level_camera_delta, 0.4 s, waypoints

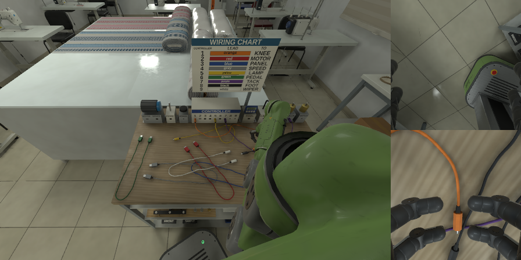R 352 674 475, 6 100 4, 52 1 -85, 24, tips 18 -20 131, 18 20 131, -18 20 131, -18 -20 131. L -566 686 -96, 0 100 0, 61 0 79, 126, tips 18 74 147, 18 -74 147, -18 -74 147, -18 74 147. Base. Head -30 50. Camera 712, 0 76 65, 100 0 0

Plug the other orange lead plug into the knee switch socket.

R503536497495507506499t500500501i500500500m500500500r500500500 L500500500 B500500500
